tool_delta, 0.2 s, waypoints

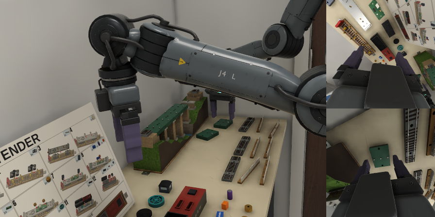R 210 471 1281, 0 100 0, 83 0 -55, 69. L -92 252 570, 0 100 0, -31 0 95, 94. Base. Camera 516, -3 31 95, 100 9 0

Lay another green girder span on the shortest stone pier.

R500500502500500500500 L500500500
